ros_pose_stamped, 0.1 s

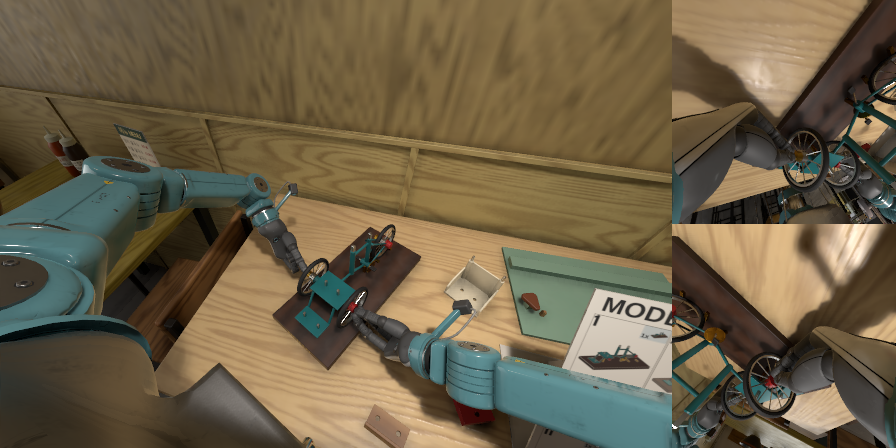R 388 165 67, 9 100 0, 0 0 -100, 0, tips 13 45 123, 22 49 125, 5 51 125. L 405 327 66, -30 -95 0, 0 0 100, 0, tips 13 -41 125, 17 -50 125, 6 -45 63. Base. Head 36 45. Camera 143 48 582, 57 42 -70, 59 -81 0
right_pose: {position: {x: 0.3882, y: 0.1648, z: 0.0668}, orientation: {x: -0.705, y: 0.032, z: -0.032, w: 0.708}}
right_gripper: {position: 0.0000}
right_thumb: {thumb_x: 0.0131, thumb_y: 0.0451, thumb_z: 0.1232}
right_index: {index_x: 0.0219, index_y: 0.0492, index_z: 0.1251}
right_middle: {middle_x: 0.0046, middle_y: 0.0512, middle_z: 0.1249}
left_pose: {position: {x: 0.4047, y: 0.3267, z: 0.0661}, orientation: {x: 0.698, y: -0.108, z: -0.108, w: 0.699}}
left_gripper: {position: 0.0000}
left_thumb: {thumb_x: 0.0127, thumb_y: -0.0411, thumb_z: 0.1245}
left_index: {index_x: 0.0168, index_y: -0.0501, index_z: 0.1252}
left_middle: {middle_x: 0.0062, middle_y: -0.0454, middle_z: 0.0634}
base: {forward: 0.0000, left: 0.0000, turn_left: 0.000}
head: {pan: 0.629, tilt: 0.782}

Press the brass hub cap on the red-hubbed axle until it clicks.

right_pose: {position: {x: 0.3879, y: 0.1584, z: 0.0667}, orientation: {x: -0.706, y: 0.034, z: -0.033, w: 0.706}}
right_thumb: {thumb_x: 0.0166, thumb_y: 0.0589, thumb_z: 0.1179}
right_index: {index_x: 0.0202, index_y: 0.0396, index_z: 0.1209}
right_middle: {middle_x: 0.0048, middle_y: 0.0466, middle_z: 0.1226}
left_pose: {position: {x: 0.4046, y: 0.3310, z: 0.0661}, orientation: {x: 0.697, y: -0.108, z: -0.108, w: 0.700}}
left_thumb: {thumb_x: 0.0156, thumb_y: -0.0471, thumb_z: 0.1230}
left_index: {index_x: 0.0178, index_y: -0.0460, index_z: 0.1242}
left_middle: {middle_x: 0.0062, middle_y: -0.0444, middle_z: 0.0659}
